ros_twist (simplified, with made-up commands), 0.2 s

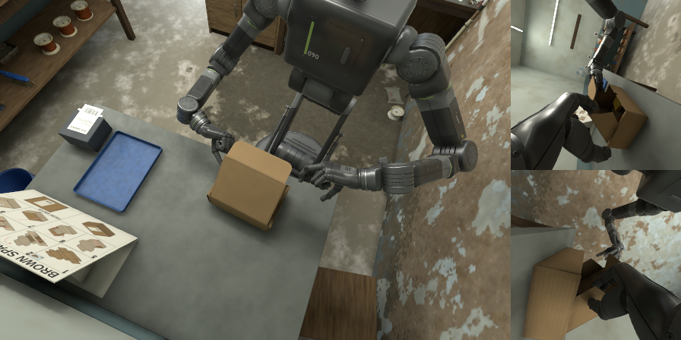R 442 -121 118, 72 62 -30, -57 78 24, 1, tips 15 36 124, 23 53 125, 6 53 125, -10 43 56, -22 42 51. L 386 157 173, 52 -32 -79, 12 95 -30, 71, tips 15 -4 124, 24 -90 125, 7 -90 125, -10 -40 66, -22 -39 59. Base. Camera 724 132 900, -37 -19 -91, -53 85 4

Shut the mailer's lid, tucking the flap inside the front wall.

right_twist: {linear: {x: 0.002, y: 0.000, z: -0.001}, angular: {x: 0.00, y: 0.00, z: 0.00}}
right_gripper: {position: 0.000}
right_thumb: {thumb_x: 0.000, thumb_y: 0.000, thumb_z: 0.000}
right_index: {index_x: 0.000, index_y: 0.000, index_z: 0.000}
right_middle: {middle_x: 0.000, middle_y: 0.000, middle_z: 0.000}
right_ring: {ring_x: 0.000, ring_y: 0.000, ring_z: 0.000}
right_little: {little_x: 0.000, little_y: 0.000, little_z: 0.000}
left_twist: {linear: {x: 0.023, y: -0.017, z: 0.065}, angular: {x: 0.24, y: 0.86, z: 0.47}}
left_gripper: {position: 0.072}
left_thumb: {thumb_x: 0.000, thumb_y: 0.000, thumb_z: 0.000}
left_index: {index_x: 0.000, index_y: 0.000, index_z: 0.000}
left_middle: {middle_x: 0.000, middle_y: 0.000, middle_z: 0.000}
left_ring: {ring_x: 0.000, ring_y: 0.000, ring_z: 0.000}
left_little: {little_x: 0.000, little_y: 0.000, little_z: 0.000}
cmd_vel: {linear: {x: 0.000, y: 0.000}, angular: {z: 0.00}}
